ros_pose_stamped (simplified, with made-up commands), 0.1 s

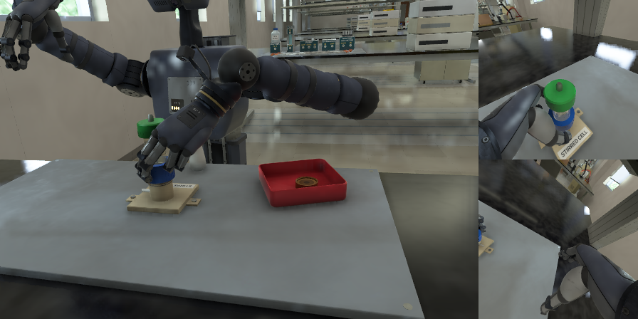R 518 -71 261, 0 0 -100, 100 0 0, 96, tips 15 -12 123, 21 106 124, 4 106 125, -13 107 122, -28 104 102. L 559 208 73, -8 -51 -85, -99 14 0, 62, tips 15 -8 125, 24 -85 125, 6 -85 125, -10 -41 64, -22 -40 57. Camera 1058 588 301, -86 -38 -35, -39 92 -6
right_pose: {position: {x: 0.5175, y: -0.0710, z: 0.2614}, orientation: {x: -0.707, y: -0.707, z: 0.000, w: 0.001}}
right_gripper: {position: 0.0960}
right_thumb: {thumb_x: 0.0149, thumb_y: -0.0120, thumb_z: 0.1231}
right_index: {index_x: 0.0211, index_y: 0.1056, index_z: 0.1242}
right_middle: {middle_x: 0.0039, middle_y: 0.1063, middle_z: 0.1253}
right_ring: {ring_x: -0.0126, ring_y: 0.1067, ring_z: 0.1216}
right_little: {little_x: -0.0282, little_y: 0.1043, little_z: 0.1022}
left_pose: {position: {x: 0.5595, y: 0.2078, z: 0.0734}, orientation: {x: 0.630, y: -0.728, z: 0.176, w: 0.206}}
left_gripper: {position: 0.0623}
left_thumb: {thumb_x: 0.0147, thumb_y: -0.0077, thumb_z: 0.1246}
left_index: {index_x: 0.0238, index_y: -0.0851, index_z: 0.1255}
left_middle: {middle_x: 0.0060, middle_y: -0.0850, middle_z: 0.1251}
left_ring: {ring_x: -0.0098, ring_y: -0.0407, ring_z: 0.0643}
left_little: {little_x: -0.0222, little_y: -0.0401, little_z: 0.0572}

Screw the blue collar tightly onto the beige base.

right_pose: {position: {x: 0.5181, y: -0.0712, z: 0.2611}, orientation: {x: -0.707, y: -0.707, z: 0.000, w: 0.001}}
left_pose: {position: {x: 0.5587, y: 0.2055, z: 0.0732}, orientation: {x: 0.750, y: -0.604, z: 0.210, w: 0.171}}
left_gripper: {position: 0.0618}
left_thumb: {thumb_x: 0.0147, thumb_y: -0.0083, thumb_z: 0.1246}
left_middle: {middle_x: 0.0060, middle_y: -0.0841, middle_z: 0.1251}
left_ring: {ring_x: -0.0098, ring_y: -0.0407, ring_z: 0.0655}
left_little: {little_x: -0.0212, little_y: -0.0396, little_z: 0.0591}
